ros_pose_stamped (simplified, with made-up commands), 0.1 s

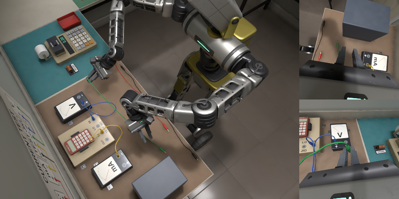R 552 -301 153, 72 -20 -66, -2 -96 27, 11. L 507 134 190, 1 57 -82, 100 -3 0, 22. Base. Camera 703 400 1182, -28 -37 -89, -81 59 1
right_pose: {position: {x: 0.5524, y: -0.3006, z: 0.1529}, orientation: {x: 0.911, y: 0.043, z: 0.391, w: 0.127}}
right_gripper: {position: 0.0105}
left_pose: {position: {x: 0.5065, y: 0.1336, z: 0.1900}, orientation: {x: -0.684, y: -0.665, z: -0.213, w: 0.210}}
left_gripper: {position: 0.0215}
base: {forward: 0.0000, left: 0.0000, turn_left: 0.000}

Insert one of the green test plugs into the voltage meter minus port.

right_pose: {position: {x: 0.5857, y: -0.3052, z: 0.1347}, orientation: {x: 0.908, y: -0.002, z: 0.412, w: 0.074}}
right_gripper: {position: 0.0000}
left_pose: {position: {x: 0.5067, y: 0.1339, z: 0.1898}, orientation: {x: -0.684, y: -0.665, z: -0.213, w: 0.210}}
